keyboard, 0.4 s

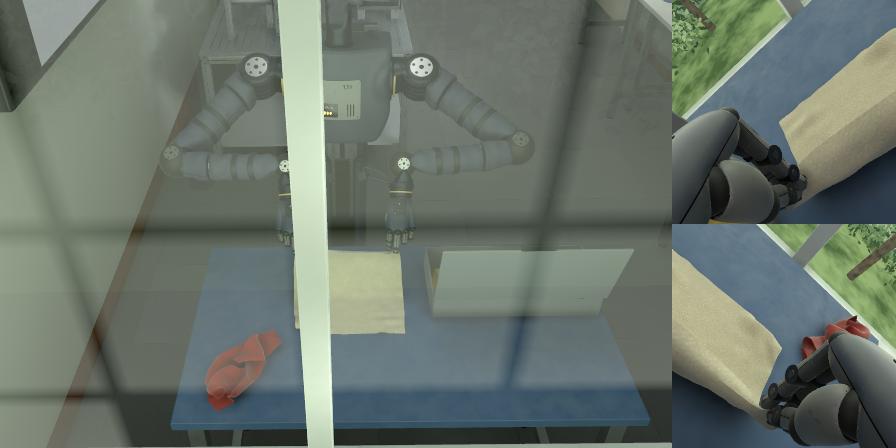R -116 1141 1399, 0 100 0, 8 0 -100, 0, tips 15 42 125, 26 48 125, 5 48 125, -10 43 56, -22 42 51. L 134 1141 1402, 0 100 0, 8 0 100, 0, tips 16 -41 125, 25 -45 124, 6 -51 126, -10 -43 56, -22 -42 51. Base. Camera 1272, -1 60 80, 100 2 0

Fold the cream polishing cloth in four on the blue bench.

R> s4 L> s4
